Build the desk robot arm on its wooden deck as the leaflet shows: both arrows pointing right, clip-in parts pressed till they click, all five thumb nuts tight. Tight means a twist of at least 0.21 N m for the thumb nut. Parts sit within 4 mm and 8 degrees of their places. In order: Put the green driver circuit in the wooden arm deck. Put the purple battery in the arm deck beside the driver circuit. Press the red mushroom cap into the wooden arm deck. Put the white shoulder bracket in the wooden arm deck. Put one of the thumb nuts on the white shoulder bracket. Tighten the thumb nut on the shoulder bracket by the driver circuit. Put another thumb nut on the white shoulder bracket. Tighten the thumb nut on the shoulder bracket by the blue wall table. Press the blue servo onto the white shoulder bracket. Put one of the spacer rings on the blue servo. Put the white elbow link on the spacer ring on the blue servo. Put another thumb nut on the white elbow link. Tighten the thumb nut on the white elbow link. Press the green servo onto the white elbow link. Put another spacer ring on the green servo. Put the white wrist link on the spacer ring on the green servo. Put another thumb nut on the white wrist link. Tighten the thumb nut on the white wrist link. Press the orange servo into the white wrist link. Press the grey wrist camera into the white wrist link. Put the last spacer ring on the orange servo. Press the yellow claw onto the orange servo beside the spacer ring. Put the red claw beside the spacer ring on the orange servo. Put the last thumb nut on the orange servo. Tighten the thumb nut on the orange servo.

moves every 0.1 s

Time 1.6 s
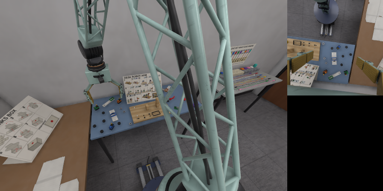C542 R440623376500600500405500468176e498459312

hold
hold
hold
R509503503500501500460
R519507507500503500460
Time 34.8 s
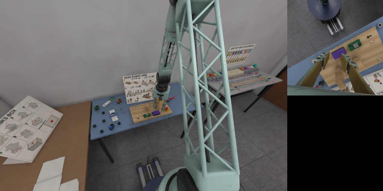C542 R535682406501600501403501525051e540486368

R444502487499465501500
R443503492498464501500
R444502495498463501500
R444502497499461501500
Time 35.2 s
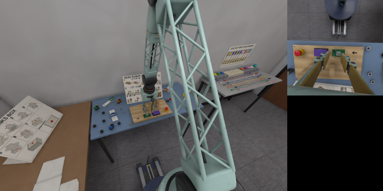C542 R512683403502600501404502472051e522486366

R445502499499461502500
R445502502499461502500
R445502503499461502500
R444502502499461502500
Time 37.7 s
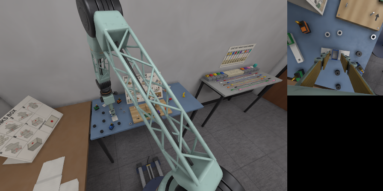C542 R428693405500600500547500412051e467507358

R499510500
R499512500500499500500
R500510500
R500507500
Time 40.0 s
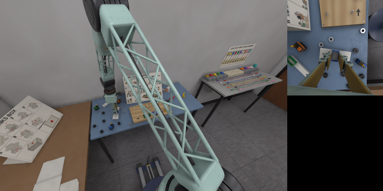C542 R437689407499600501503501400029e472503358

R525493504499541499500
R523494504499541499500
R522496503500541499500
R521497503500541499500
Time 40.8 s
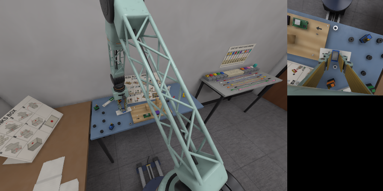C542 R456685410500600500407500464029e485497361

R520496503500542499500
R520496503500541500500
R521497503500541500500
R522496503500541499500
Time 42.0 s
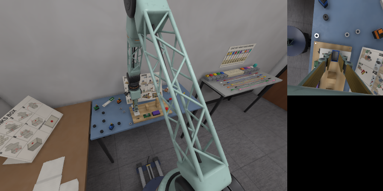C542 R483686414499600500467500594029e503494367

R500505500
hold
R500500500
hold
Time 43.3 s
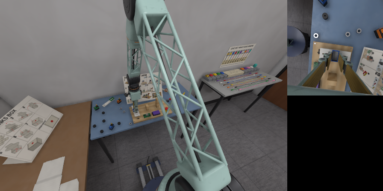C542 R483689413500600500468500595029e502496369

R500506501
R500507500
R500509500
R500512500
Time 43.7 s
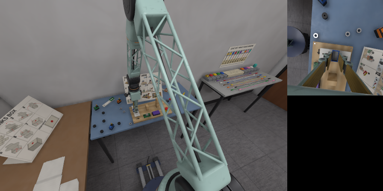C542 R483689414499600500468500595029e501497369

R500500500500500500500
hold
R500497499
hold
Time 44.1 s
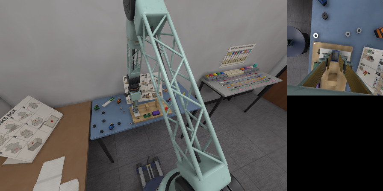C542 R483689413500600500468500595029e502496369

hold
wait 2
R500501499
R500502499
hold
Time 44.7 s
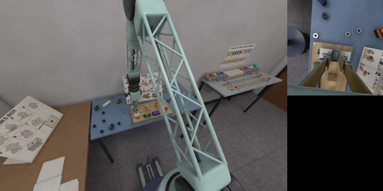C542 R483689414500600500468500595029e502496369

hold
R500503499
hold
hold
hold
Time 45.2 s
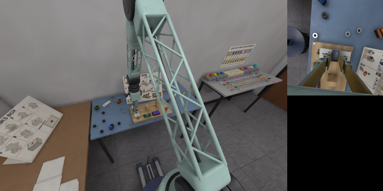C542 R483690414500600501468499595029e501497369

R500500500500500500500
R500502500
R500503500
R500504500500500500500
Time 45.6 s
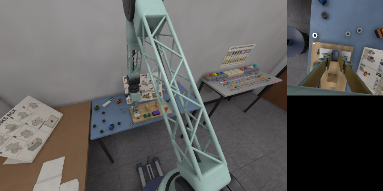C542 R483690414500600501468499595029e501497370

R500504500
R500504500
R500504501
R500504501501500500500
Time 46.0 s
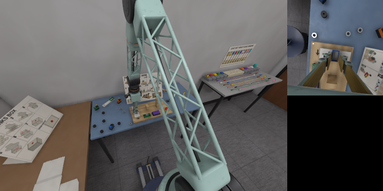C542 R483692414500600501468499595029e501499371

R500504500
R500504500
R500504500500500500500
R500505500500500500500
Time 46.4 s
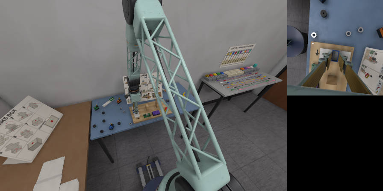C542 R483693414500600500468500595029e500500371

R500505500500500500500
R500505500498500500500
R500504499
hold
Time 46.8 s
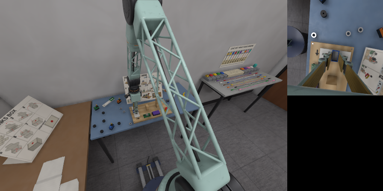C542 R483693414500600500468500595029e501500372

hold
R500500500500500500500
hold
hold
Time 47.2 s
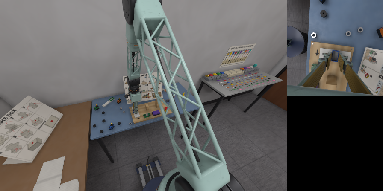C542 R483693414500600500468500595029e501500372

hold
hold
R500500500500500500510
hold
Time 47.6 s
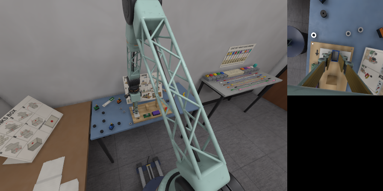C542 R483693414500600500468500595037e500500371

hold
hold
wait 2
R499491500
R496483499500498500508
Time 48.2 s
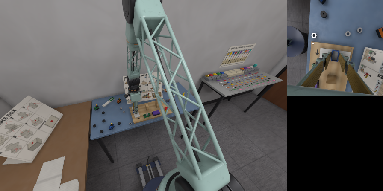C542 R482691414500600500468500595039e501499371

R482480493500487500500
R466486488500475500500
R457492485500465499500
R457496485500459499500
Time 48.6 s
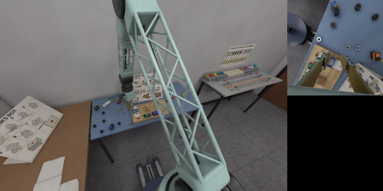C542 R468685409501600501433500574047e494495364

R458500486499457500500
R460501487499457501500
R463501488499458501500
R465501488499458501500
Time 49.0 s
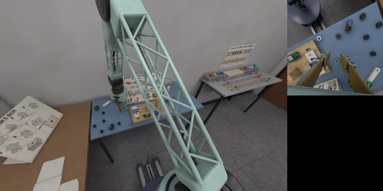C542 R452685403501600500402501519047e482496358

R465501488499457501500
R466501488500457502500
R466501487500458502500
R465501488499458501500
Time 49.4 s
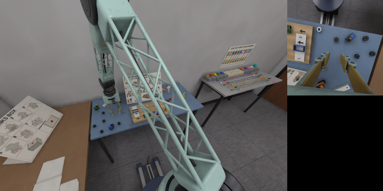C542 R437686398501600500410501457047e473498353

R463501488499458501500
R462502487500458501500
R459503486500458501500
R458505485500460501500
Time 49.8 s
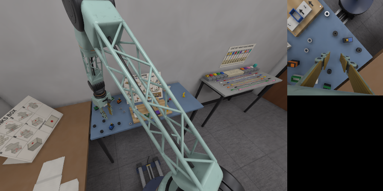C542 R420687392501600500452501412047e463501348

R462511487500468501500
R470516489500476501500
R482516494500487502500
R494511498500496502500
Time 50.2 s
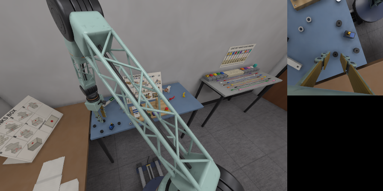C542 R410693388501600500481501402047e454507345

R500505501
hold
R501500500
hold
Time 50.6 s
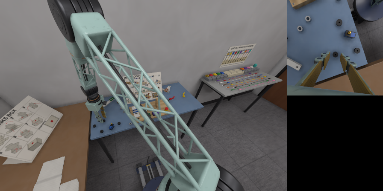C542 R410694388500600500480500402047e453508346

hold
hold
R500503500
R500507500
R501511499499500500500
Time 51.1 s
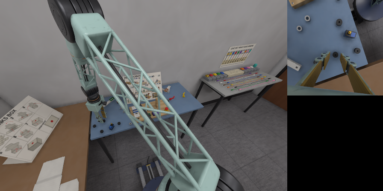C542 R410695388500600500480500402047e453509347

R501513498
R501511499
R500507500
R500503501
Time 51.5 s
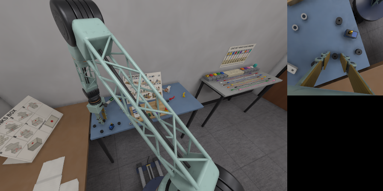C542 R410699388500600499480499402047e452512348

hold
R500500500
R500499500500500500460
R500500500500500500460
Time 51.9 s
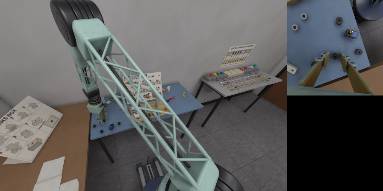C542 R410699388500600499480499402047e452512349

R500500500500500500460
R500500500500500500464
hold
hold
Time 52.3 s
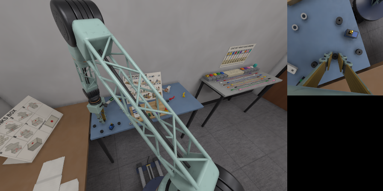C542 R410700388500600499480499402026e452512349

hold
hold
R502491500500499500500
R506482501500497500500
R520478503500490500500
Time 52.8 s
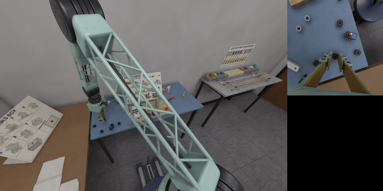C542 R412694389500600500484500401026e453509348

R534483505500482500500
R542488507499475500500
R545491506499471499500
R543494507500469498500
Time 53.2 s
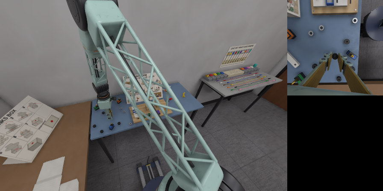C542 R430690391498600500522500403026e465501350

R541494506500469498500
R539495506500469498500
R538495506500468499500
R538496505500468499500
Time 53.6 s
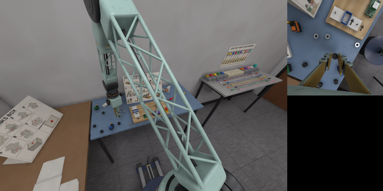C542 R446687394498600500565501424026e475496354

R538496506500468499500
R537495506500468498500
R538495506500468498500
R539495506500469498500
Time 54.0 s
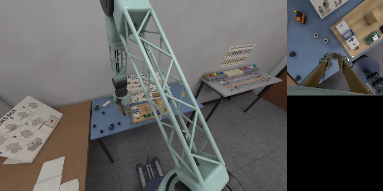C542 R462685397499600500593501462026e486492357

R541496506500469499500
R542496506500470499500
R543498507500473499500
R540505506500478499500
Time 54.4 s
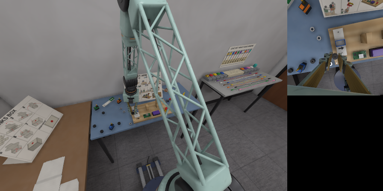C542 R480684399499600500600502503026e498490361

R534512505500483498500
R519513503500490498500
R506510500
R500505500
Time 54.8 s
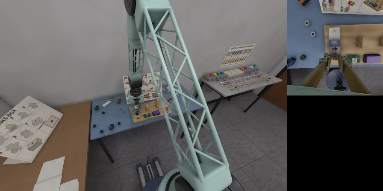C542 R487689400500600499599500516026e503492366

R500503500
hold
hold
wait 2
R499501500
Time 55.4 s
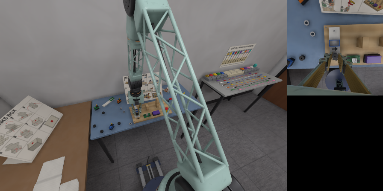C542 R487689400500600500599500516026e502493366

R499503500
R500505500501500500500
R500505500
R500505500
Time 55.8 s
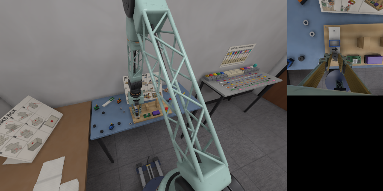C542 R487691401500600500599500516026e501494367

R500505500
R500505500
R500504500
R500503499
